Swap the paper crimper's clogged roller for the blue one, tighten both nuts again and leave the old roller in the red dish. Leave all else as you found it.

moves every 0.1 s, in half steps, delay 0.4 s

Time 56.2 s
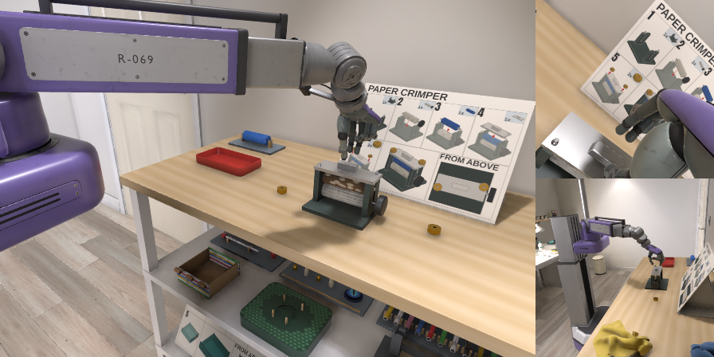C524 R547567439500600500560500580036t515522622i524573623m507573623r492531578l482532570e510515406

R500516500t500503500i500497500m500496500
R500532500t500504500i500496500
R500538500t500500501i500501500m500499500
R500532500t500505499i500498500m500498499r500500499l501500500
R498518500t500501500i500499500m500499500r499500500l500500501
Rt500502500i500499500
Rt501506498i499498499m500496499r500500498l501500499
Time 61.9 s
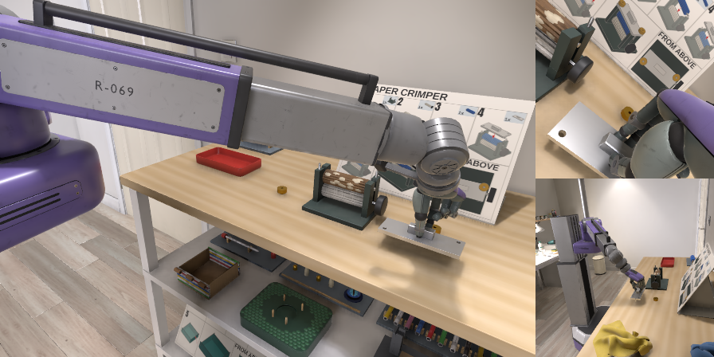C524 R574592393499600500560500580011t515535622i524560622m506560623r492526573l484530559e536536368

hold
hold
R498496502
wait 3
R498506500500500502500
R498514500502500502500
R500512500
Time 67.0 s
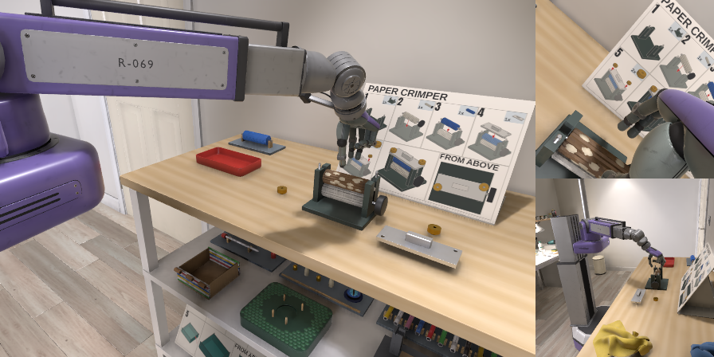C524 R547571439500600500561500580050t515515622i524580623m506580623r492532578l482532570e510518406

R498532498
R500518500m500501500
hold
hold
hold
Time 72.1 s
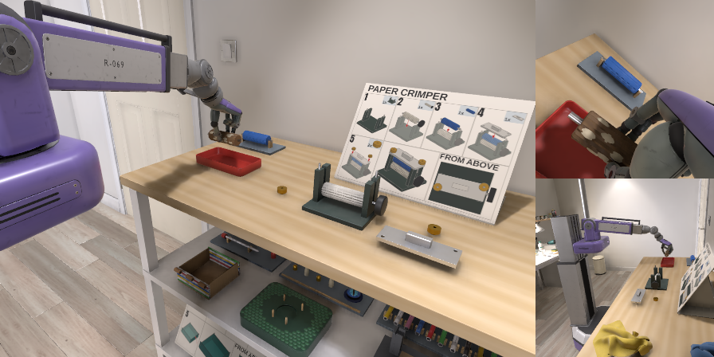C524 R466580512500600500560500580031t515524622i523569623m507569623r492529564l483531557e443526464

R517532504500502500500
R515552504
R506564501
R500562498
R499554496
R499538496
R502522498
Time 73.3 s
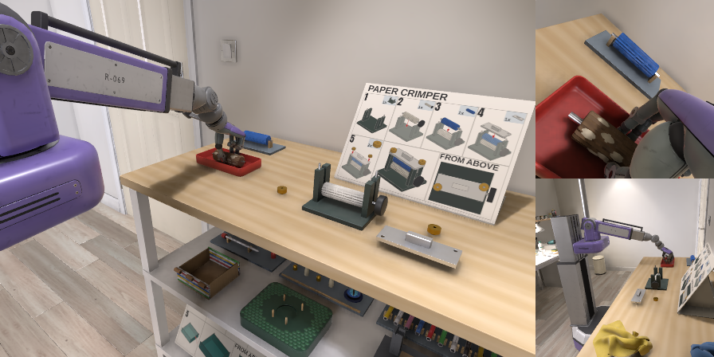C524 R468599513500600499561500579031t515524622i523569623m507569623r492529564l483531557e445541466

Ri500501500m500501500r499500500l500500499
R500500500r500500499l501500500
Rt500500499i500501500m500501500r500500499l501500500
R500494498t500499500m500501500
R500474498t500496500i499505500m500505500r500500501l500500501
R502446500t500493500i500509499m500508499r499501505l500500506
R503420504i500508500m500508500r499501505l500500505
R505404509t500497500i500505500l500501507
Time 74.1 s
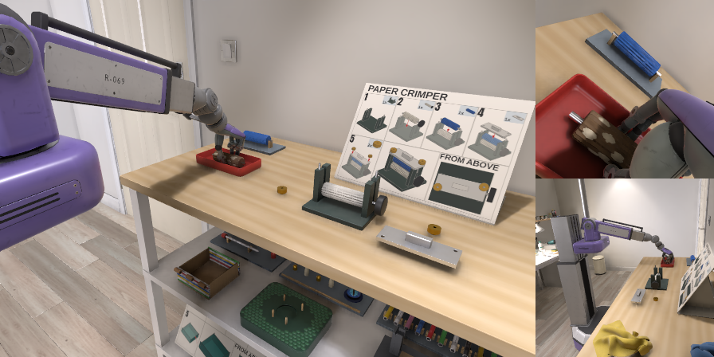C524 R468599513500600499561500579035t515521622i524571623m507571623r492529564l483531556e445541466

R511408525r500502507l500500507
R520424542r500502507
R529444565r500500505l500500505
R537462582r500500502
R544480599r500500501l500501502
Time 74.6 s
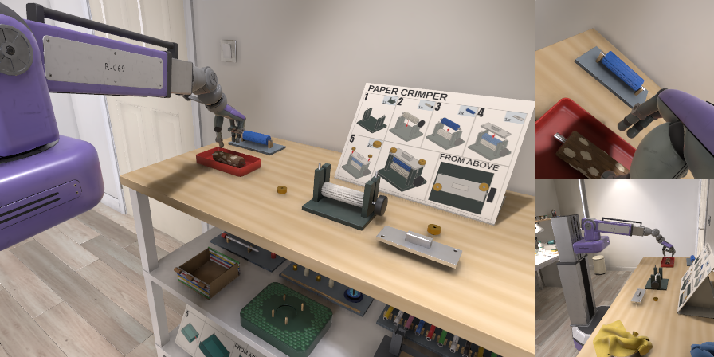C524 R469583514500600500561500579051t515515622i523580623m507580623r492530571l482531563e445530467

R547492609l500501502
R548498613
R548502613502498500500l500501502
R544512599
R537526582
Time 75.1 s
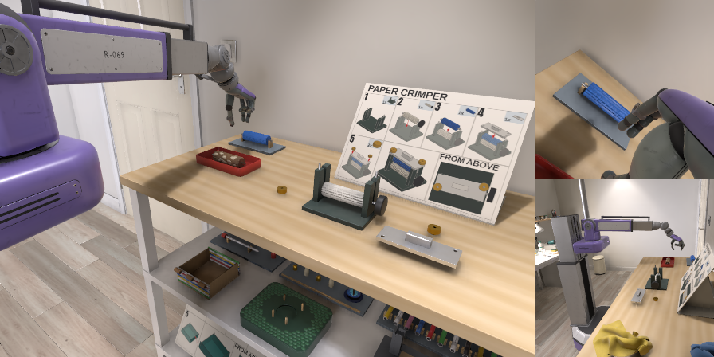C524 R477572533500600499561501579051t515515622i523580623m507580623r492531577l482531569e453519484

R523536549
R509540523
R501526504
R500510498
hold
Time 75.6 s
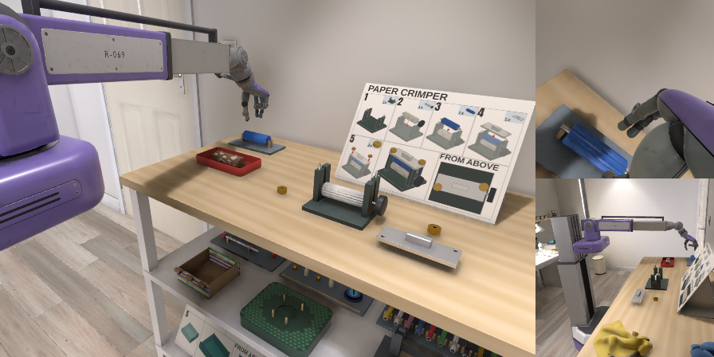C524 R488576558500600499560501580051t515515622i523580623m507580623r492531578l482532570e464522510

hold
hold
R506512501t500502500m500498500
R511526507502502500500i500498500
R511542505
R504550501
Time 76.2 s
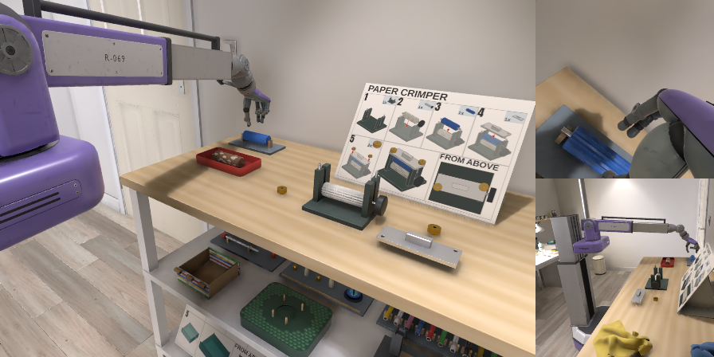C524 R488581560500600500560500580051t515515622i523580623m507580623r492531578l482532570e465527512

R502544498500500500500t500504499i500501500m500497499l501500500
R500534498t500499500i500502500m500500499
R499526496t499500500m500499500
R499524496t500509499i500496500m500496500r500500497l500500499
R500514498t501519496i499491499m499491498r500499496l501499496
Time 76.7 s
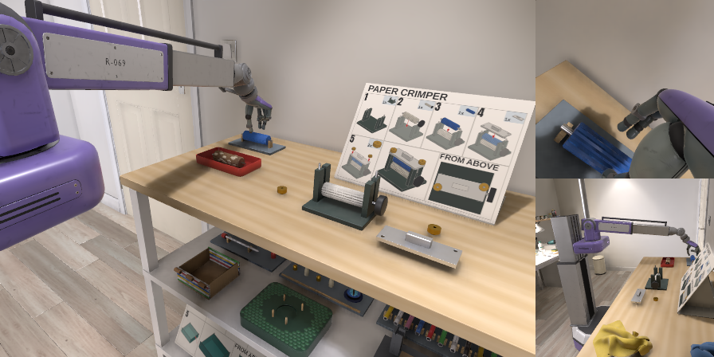C524 R490588561500600500561500579047t515516622i523579623m507578623r492531578l482532570e466534514

Rt500497500i500503499m500503500r499500500l500500501
Ri501503500m500505501
Rt500493502i501501501m500503501r500501502
Rt500496501i500499500m500502500
Rt500503500i500497500m500496500
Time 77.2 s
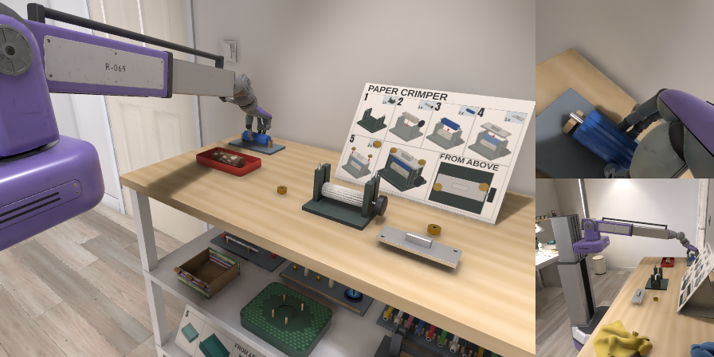C524 R490596561500600500561500579035t515525621i523576623m506573622r492531576l482532568e466540514

Rt500506500i500497500m500495500
Rt500505500i500494500m500495500
Rt500504500i500493500m500495500
Rt500504500i500493500m500500499
Rt500504500i500498500m500501500
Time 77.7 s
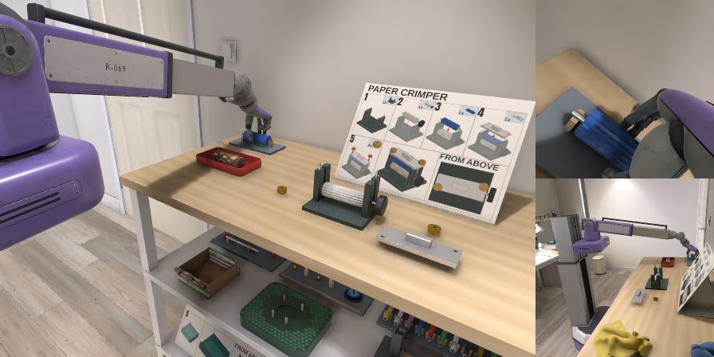C524 R490596561500600500561500579045t515518622i524577623m506577623r492532578l482532570e466540514

Rt500505498i499495499m500496499
Rt501515495i499489498m500490498r500499496l501500497
Rt502524491i498484496m500486496l502499496
Rt503526491i498484497r500499496
Rt503526491i498484497m499487496r500499496l502499496
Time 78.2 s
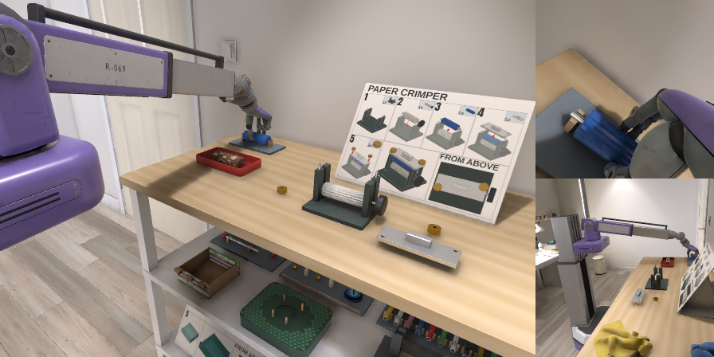C524 R490596561500600500561500579034t515523622i524572624m506573623r492532578l482532570e466540514

Rr500499496l501499496
Rr500499496l501499496
Rr500499496l501500496
Rr500499496
Rr500497500
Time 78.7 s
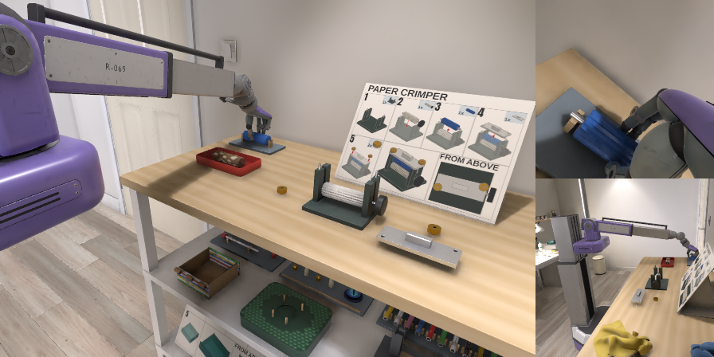C524 R490596561500600500561500579030t515525622i524570623m507570622r492530574l483531566e466540514

hold
Rr499498502
Rr500499503
Rr500499503
hold
hold
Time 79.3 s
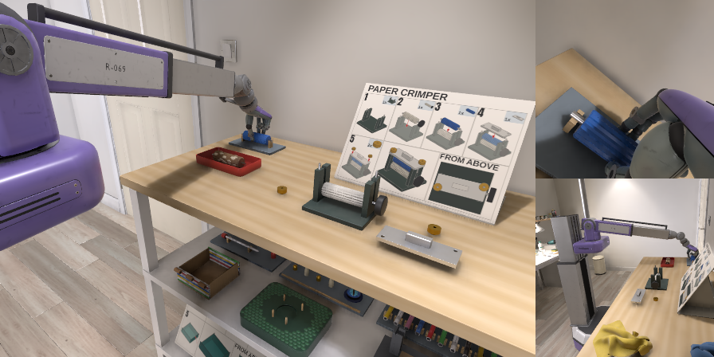C524 R490596561500600500561500579030t515525622i524570623m506570623r492527571l484530560e466540514

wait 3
R502472498
R501444496
R505416489
R509406477
R522416455
R533434431
R544458407
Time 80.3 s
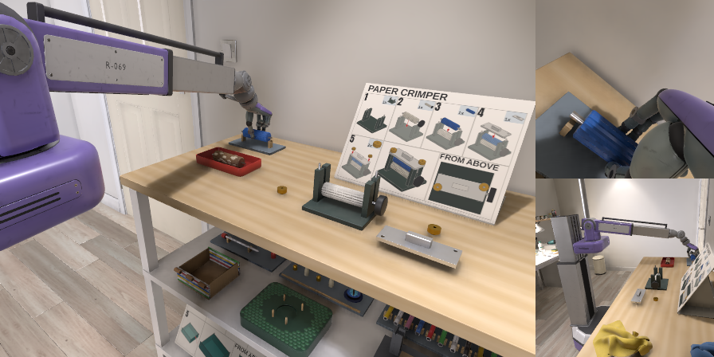C524 R490591561500600500561500579030t515524622i523570623m506570623r492526574l484530560e466536514

R550476392
R555484383
R554484381
R554484381
R554486381
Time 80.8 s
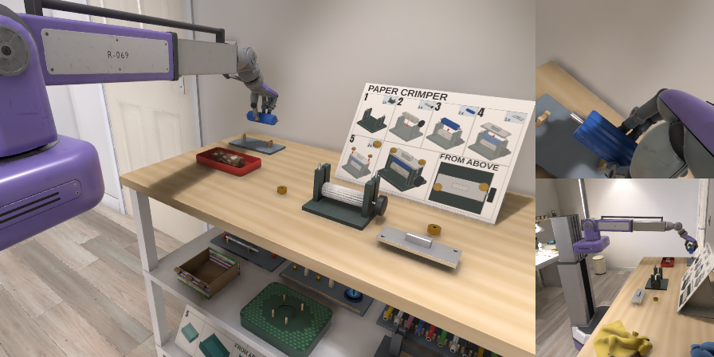C524 R496574549500600500561500579030t515524622i523570623m506570623r492526574l484530560e471521501

R554486381
R554484381
R554484381
R554486381
R555486383
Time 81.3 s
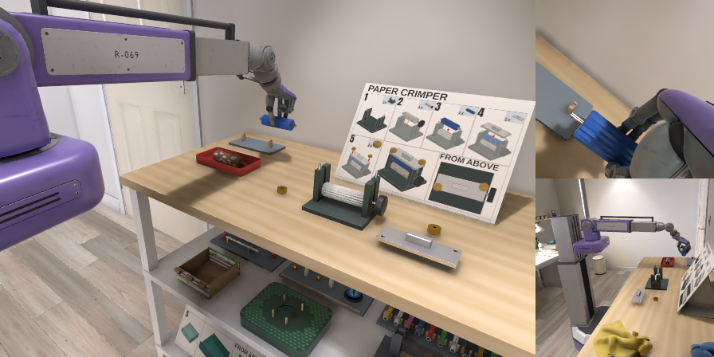C524 R509571520500600501561500580030t515524622i523569623m506570623r492526574l484530560e481518475

R555486383
R555486383
R553486384
R553484384
R553484384
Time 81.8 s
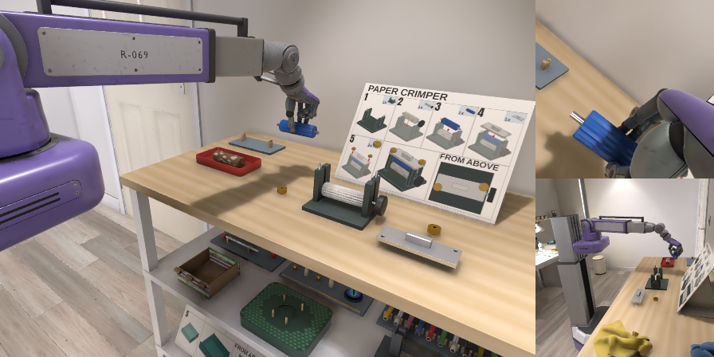C524 R523568491500600501561500580030t515524622i523569623m506570623r492526574l484530560e491516449

R555486383
R553488386
R546502397
R537518416
R523536448
